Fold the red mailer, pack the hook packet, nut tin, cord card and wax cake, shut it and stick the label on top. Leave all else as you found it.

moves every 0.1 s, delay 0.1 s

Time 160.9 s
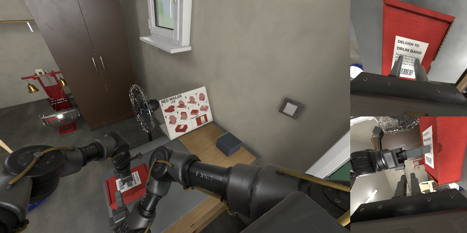C539 R439658318455505589502600495012e494602316 L440677340500600500547500412030e416574294

L477497487
L483506489
L492511495
L498511499
L500508501
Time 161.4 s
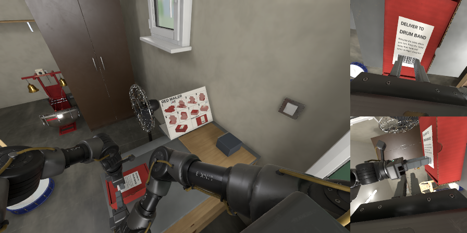C539 R439658319455505589502600495012e495602317 L433678337500600500547500412030e409575292

hold
hold
hold
hold
hold
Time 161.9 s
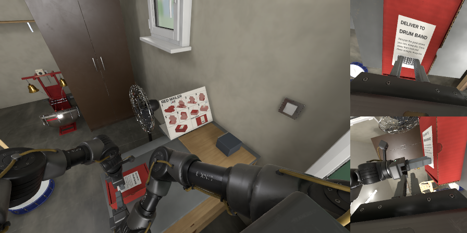C538 R439658319455505589502600495012e494602317 L433679337500600500547500412030e409575292

hold
L501492500
L500478500
L494459497
L488449491
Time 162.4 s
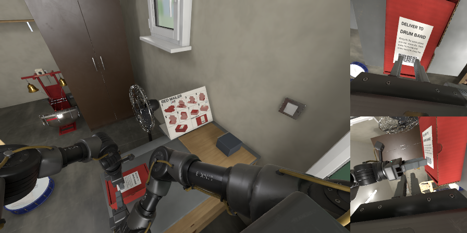C539 R439658318455505589502600495012e494602316 L433673336500600500547500412030e408572291

L478448483
L468454476
L460463472
L459470472
L472482481
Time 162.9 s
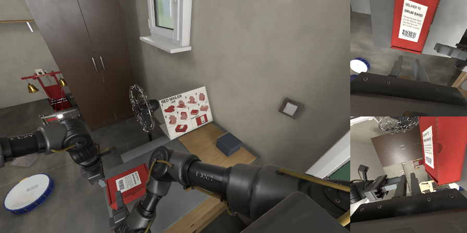C539 R439658319455505589502600495012e495602317 L417650326500600500547500412030e385553282

L488491491
hold
hold
hold
hold
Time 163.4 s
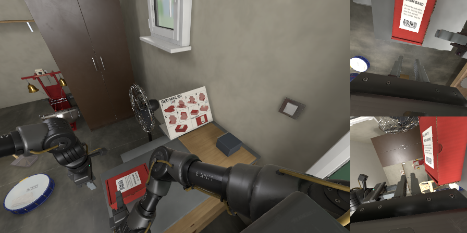C539 R439658318455505589502600495012e494602316 L414648323500600500547500412030e381551279

hold
L498500500
L499500500
hold
hold
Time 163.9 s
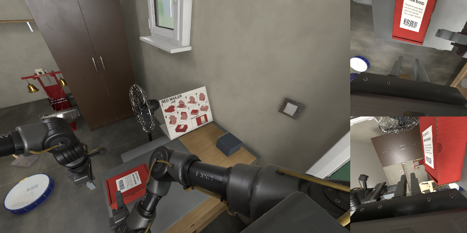C539 R439658319455505589502600495012e494602317 L413648324500600500547500412030e382551279

hold
hold
R504490500493500496513
R507478500486500492525e526494531
R510470502482500491500
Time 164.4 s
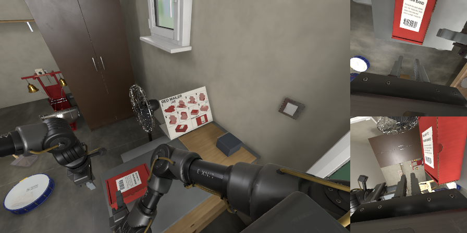C539 R440656319455512589506599490012e496601318 L414648324500600500547500412030e382551280

R510469502481500491537
R510470501481500490500
R509471500483500491500
R506481500489500494500
R503492500
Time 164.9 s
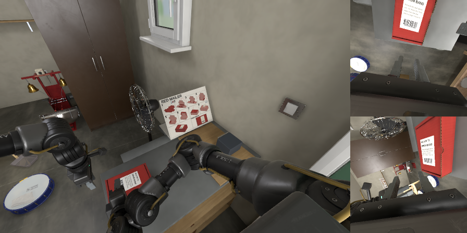C539 R444641319460547579521588459050e518607332 L413648323500600500547500412030e381551279

hold
hold
hold
hold
hold
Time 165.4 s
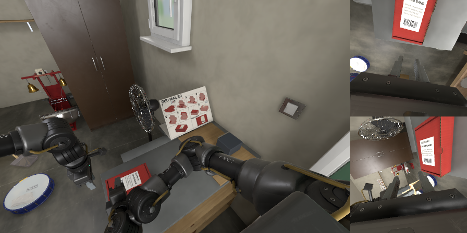C539 R445641319461547579522588458050e519607332 L413648323500600500547500412030e382551279

hold
hold
hold
hold
hold
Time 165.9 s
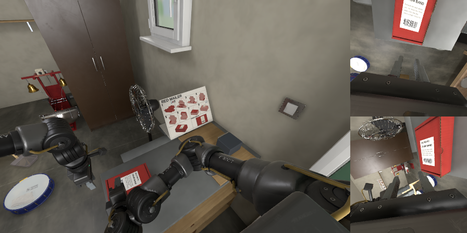C539 R445641319461547579522588458050e519607332 L413648323500600500547500412030e382551279

done
